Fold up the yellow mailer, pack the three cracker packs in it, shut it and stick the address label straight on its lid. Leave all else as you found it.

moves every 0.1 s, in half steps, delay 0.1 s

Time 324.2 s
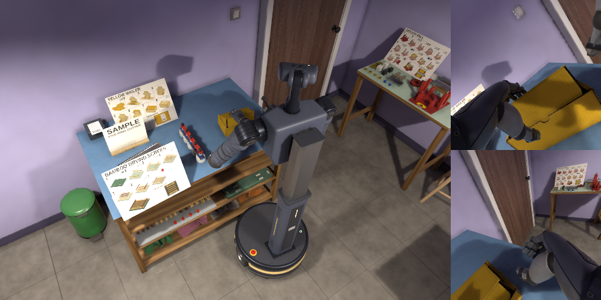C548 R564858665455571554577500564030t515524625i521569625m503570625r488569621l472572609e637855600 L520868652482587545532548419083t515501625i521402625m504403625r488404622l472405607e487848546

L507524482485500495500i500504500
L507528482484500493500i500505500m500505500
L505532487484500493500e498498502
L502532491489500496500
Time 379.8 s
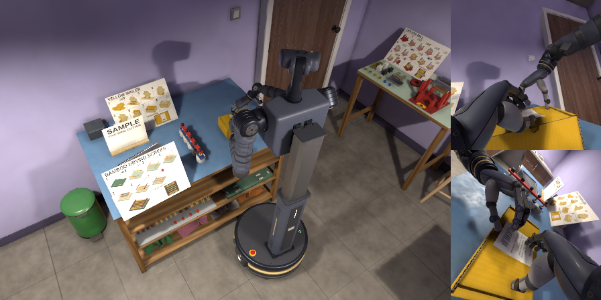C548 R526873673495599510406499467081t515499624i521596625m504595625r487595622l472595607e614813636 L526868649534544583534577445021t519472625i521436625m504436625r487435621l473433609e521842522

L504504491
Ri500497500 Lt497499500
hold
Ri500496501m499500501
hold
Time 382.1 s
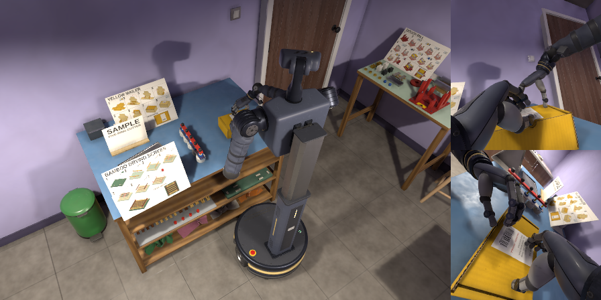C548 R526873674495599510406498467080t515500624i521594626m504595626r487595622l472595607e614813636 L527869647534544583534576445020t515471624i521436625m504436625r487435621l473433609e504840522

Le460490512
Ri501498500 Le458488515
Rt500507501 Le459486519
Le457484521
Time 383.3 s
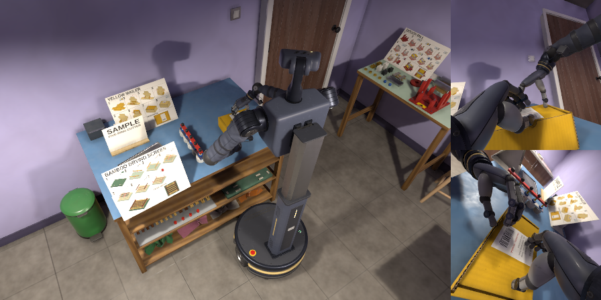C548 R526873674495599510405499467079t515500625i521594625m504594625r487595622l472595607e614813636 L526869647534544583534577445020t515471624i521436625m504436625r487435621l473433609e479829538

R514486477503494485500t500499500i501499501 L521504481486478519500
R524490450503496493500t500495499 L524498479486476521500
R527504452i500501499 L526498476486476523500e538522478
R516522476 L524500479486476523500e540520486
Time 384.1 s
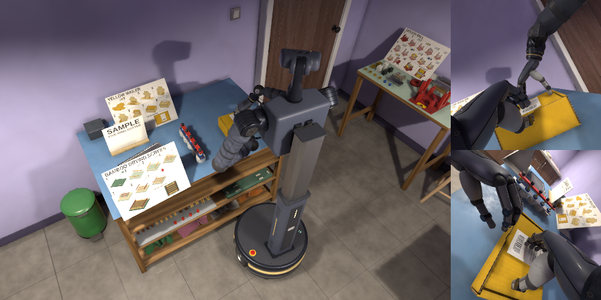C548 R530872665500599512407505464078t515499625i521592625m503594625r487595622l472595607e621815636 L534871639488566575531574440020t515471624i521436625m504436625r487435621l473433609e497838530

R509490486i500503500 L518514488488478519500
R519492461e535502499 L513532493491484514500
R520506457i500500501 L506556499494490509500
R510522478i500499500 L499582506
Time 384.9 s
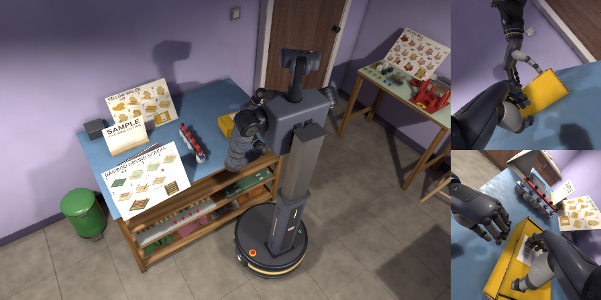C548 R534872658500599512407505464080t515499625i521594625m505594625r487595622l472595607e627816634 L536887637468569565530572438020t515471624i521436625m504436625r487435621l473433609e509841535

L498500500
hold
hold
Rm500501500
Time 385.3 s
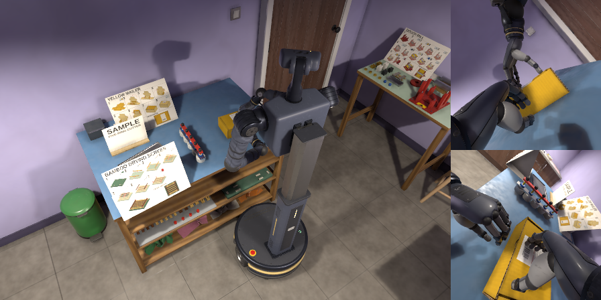C548 R534872658500599512407504464079t515499625i521594625m504594625r487595622l472595607e627817634 L536887637469569565530572438020t515471624i521436625m504436625r487435621l473433609e509841535

Ri500501501
L498502500
hold
L498500500
hold
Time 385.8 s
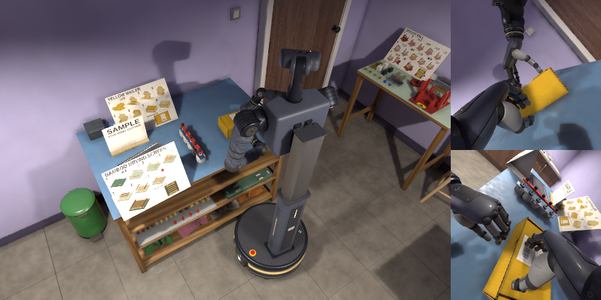C548 R534872658500599512407504464080t515499625i521594626m504595625r487595622l472595607e627816634 L536887637469569565530572438020t515471624i521436625m504436625r487435621l473433609e509841534

hold
R507476505498500500500i500502499 L498502502
R514436509495500507500
R526410519i500500499
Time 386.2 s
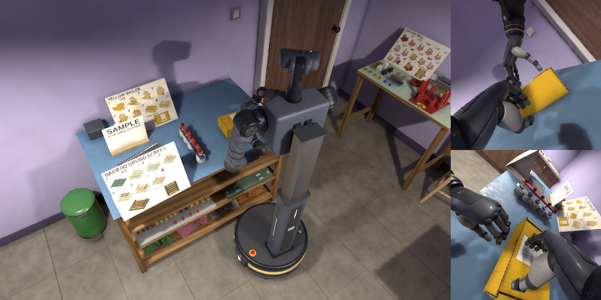C548 R535866659497599510407501464080t515499625i521595625m504595625r487595622l472595607e630815636 L536887637469570565531572438020t515471624i521436625m504436625r487435621l473433609e509841534

R547414521500502502500 L500498502
R556420523500504500500i500499500 L493498518
R559432520498508500500 L483500534
R567450517498520500500 L479502539
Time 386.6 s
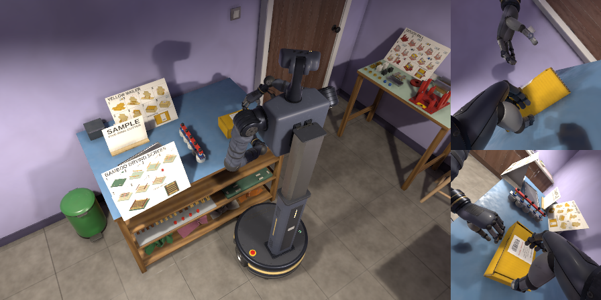C548 R546849664496599510406499467080t515499625i521594625m504595625r487595622l472595607e642809639 L534887641468569565530572438020t515471624i521436625m504436625r487435621l473433609e509840537

R573468509496530499500 L481502537
R578474504496534499500 L481498537
R578474504496536501500 L480498543m500499501
R579474506496536501500 L477500548e498492539
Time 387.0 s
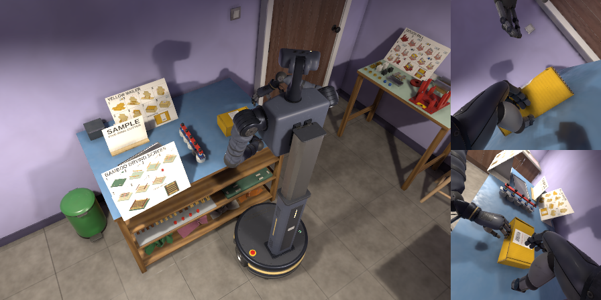C548 R563842665498600508400498491080t515499625i521594625m504595625r487595622l472595607e659805635 L530887650469569565530572438019t515471624i521436625m504437625r487435621l473433609e509840543

R577474509496534501500 L474500552m500498501e497490544
R577474509498534500500 L474500552e500490541
R577474507498536498500 L476500550e502490540
R578474504496536499500 L475500548
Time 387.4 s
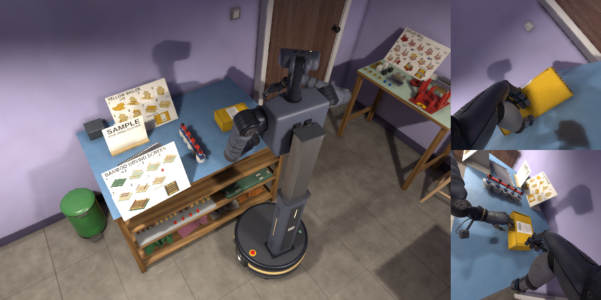C548 R578837667499600507401498515080t515499625i521594625m504595625r487595622l472595607e672800630 L525887660468569565530572438020t515471624i521436625m504436625r487435621l473433609e509838549

R578474504496534501500 L476500550
R579476506496534501500 L475498548
R579476508496536501500 L478498543m499499500
R579474506496536501500 L483500536
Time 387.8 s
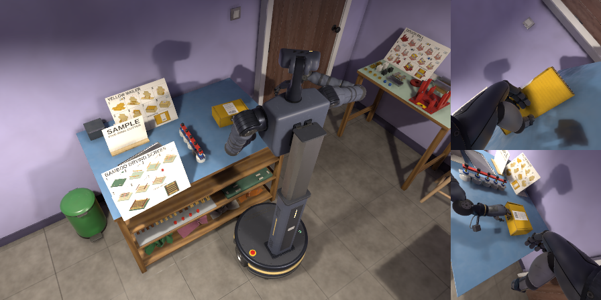C548 R598830668500600504410498544080t515499625i521594625m504595625r487595622l472595607e691784620 L519887671469569565530572438020t515471624i521436625m504436625r487435621l473433609e510834560

R577472505496534499500 L486500529
R577472505496534499500 L491500516
R577474507498534500500
R577474505498534500500e511362465 Lm501499500
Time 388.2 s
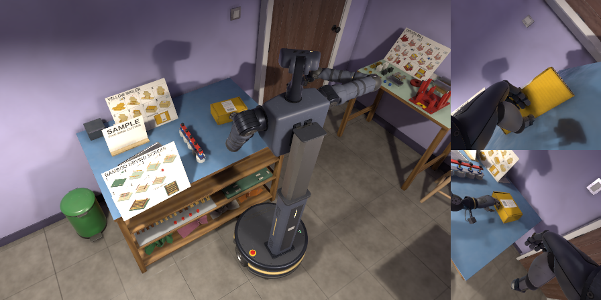C548 R615824670500600502425499566080t515499625i521594625m504595625r487595622l472595607e700757612 L517887675469569565530572438020t515471624i521436625m503436625r487435621l473433609e511833564

R573474505496534501500e503386463
R546484503498522500500
R516496501
hold
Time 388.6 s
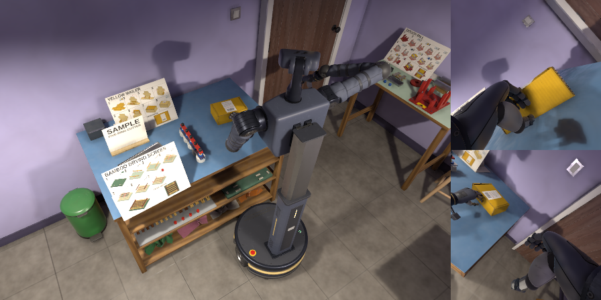C548 R625821670500600500436500577080t515499625i521594625m504595625r487595622l472595607e700741607 L517887675469569565530572438020t515471624i521436625m504435625r487435621l473433609e511833564

Lm500501500
hold
hold
R498500498
L502498498
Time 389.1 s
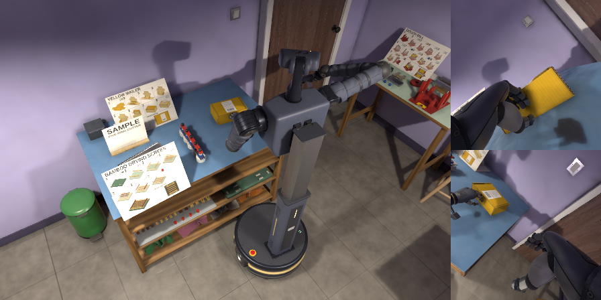C548 R625821670500600500436500577080t515499625i521594625m504595625r487595622l472595607e700742607 L517887675469569565530572438020t515471624i521436625m504436625r487435621l473433609e511833564

hold
hold
hold
L504464479t500509500i500491500m500491500r500491500l500491500e473508469
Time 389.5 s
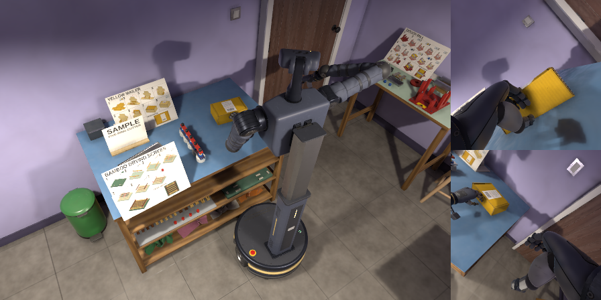C548 R625821670500600500436500577080t515499625i521594625m504595625r487595622l472595607e700742607 L517887675469569565530572438020t515471624i521436625m504436625r487435621l473433609e511833563

L508426458t500515500i500485500m500485500r500485500l500485500e453514438
L505408454502500500500r500489500e452512436
L501406465506502501500r500493500e459506451
L494406493513508501500e458496476
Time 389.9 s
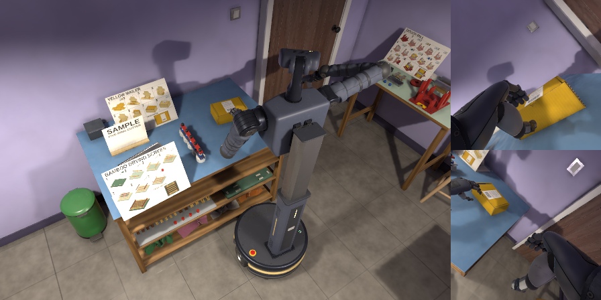C548 R625821670500600500436500577080t515499625i521594625m504595625r487595622l472595607e700742607 L518869666469568566530573439048t515485624i521421625m504421625r487422621l473419609e501836551

L482404522519512502500e455484499
L473404536521516504500
L468406533522520506500
L464406526522524508500
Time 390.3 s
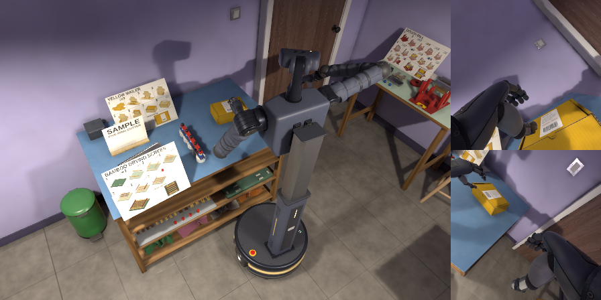C548 R625821670500600500436500577080t515499625i521594625m504595625r487595622l472595607e700741607 L515850672474559577523581446050t515486624i521421625m504421625r487421622l473418609e494833551

L462406522520526510500
L457408517517528515500
L450416514512530518500e418444498
L442430508504530520500
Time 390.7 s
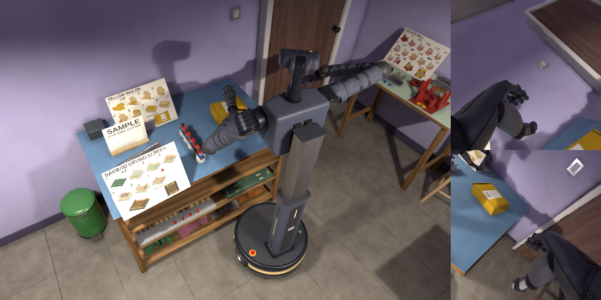C548 R625821670500600500436500577080t515499625i521594625m504595625r487595622l472595607e700742607 L505827677488545589501589455050t515486624i521421625m504421625r487421622l473418609e475822552

L435442501499530523500
L425458493491526524500
R500500498 L418476486484522524500
L419490482481516518500
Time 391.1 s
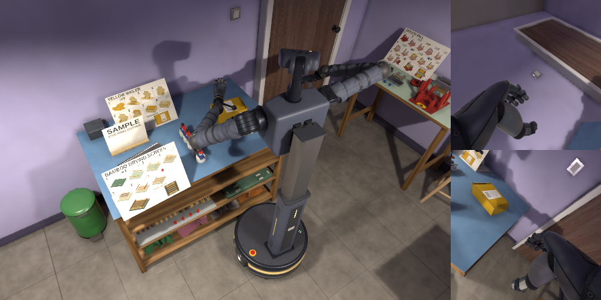C548 R625821670500600500436500577080t515499625i521594625m504595625r487595622l472595607e700742607 L489818676497549587476584452050t515486624i521421625m504421625r487421622l473418609e459808547

L423502483480510514500e464458475
L427506482480506514500e463448481
L422512477476504513500e452414487
L415514473474502512500e448384494
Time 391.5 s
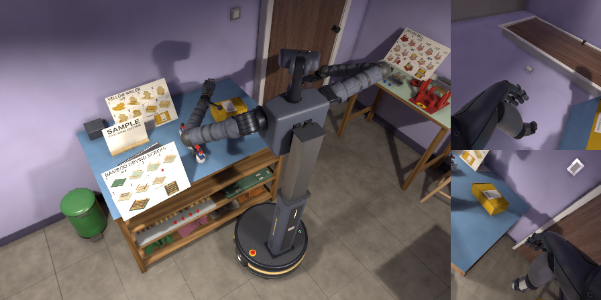C548 R625821670500600500436500577080t515499625i521594625m504595625r487595622l472595607e700742607 L475819672496560580466574443050t515486624i521421625m504421625r487421622l473418609e453800543

L409514466473498510500e456380495
L406518460471496506500e469388496
L407518456470494504500e480392500
L408516451470492504500
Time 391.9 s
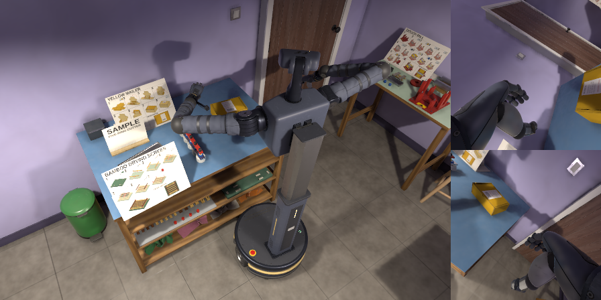C548 R625821670500600500436500577080t515499625i521594625m504595625r487595622l472595607e700742607 L452824663490576564462557427050t515486624i521421625m504421625r487421622l473418609e443770542

L412516449472490504500
L413516444472488502500
L414514440472488502500e504430501
L416510440472486502500e506440501
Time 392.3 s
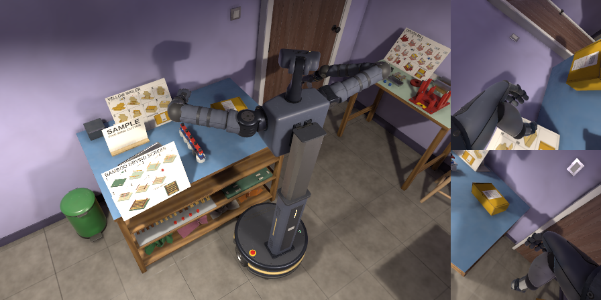C548 R625821670500600500436500577080t515499625i521594625m504595625r487595622l472595607e700742607 L435827652484586549467542415050t515486624i521421625m504421625r487421622l473418609e443756542

L427510442475486499500e503464493
L438506447479488498500e499486484
L440506445479488498500e496498472
L437504440477484497500e496500470
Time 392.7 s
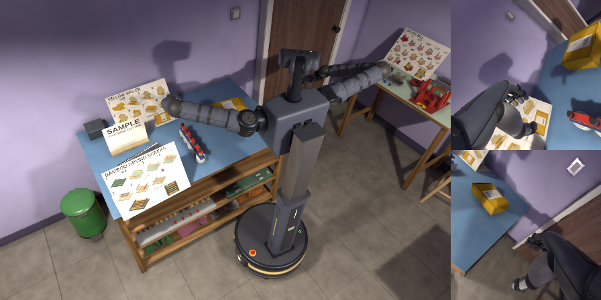C548 R625821670500600500436500577080t515499625i521594625m504595625r487595622l472595607e700742607 L417829637481594530476525406050t515486624i521421625m504421625r487421622l473418609e443748538

L433502430476482495500e496500470
L433500424476482495500e497498468
L434498420474480495500e497500468
L438496417474478495500e499500465
